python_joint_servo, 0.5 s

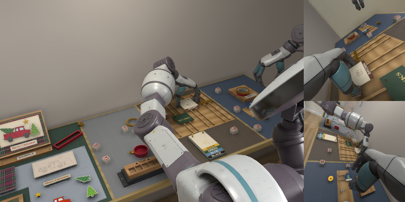R joints 125 74 -76 93 114 -74 -41, 729 -443 162, 0 0 -100, 51 86 0, 39, tips 22 28 153, 33 88 154, 9 88 154. L joints 113 2 -59 41 88 -76 -55, 947 -129 20, 2 -1 -100, -6 100 -1, 81, tips 21 -6 154, 34 -109 155, 9 -107 155. Torso joints 276. Base. Camera -238 490 819, 81 -29 -51, -37 -93 -5
right.servo_j([2.184, 1.283, -1.324, 1.619, 1.989, -1.295, -0.713])
right.gripper.move(0.039)
right.move_thumb(0.022, 0.028, 0.153)
right.move_index(0.033, 0.088, 0.154)
right.move_middle(0.009, 0.088, 0.154)
left.servo_j([1.980, 0.042, -1.029, 0.720, 1.538, -1.327, -0.965])
left.gripper.move(0.081)
left.move_thumb(0.021, -0.006, 0.154)
left.move_index(0.034, -0.109, 0.155)
left.move_middle(0.009, -0.107, 0.155)
torso.move(0.276)
base.move(0.000, 0.000, 0.000)

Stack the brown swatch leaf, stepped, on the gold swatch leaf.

right.move_index(0.034, 0.088, 0.154)
left.servo_j([1.989, 0.048, -1.058, 0.722, 1.569, -1.316, -0.964])
left.gripper.move(0.080)
left.move_thumb(0.021, -0.005, 0.154)
left.move_index(0.034, -0.107, 0.155)
left.move_middle(0.009, -0.106, 0.155)
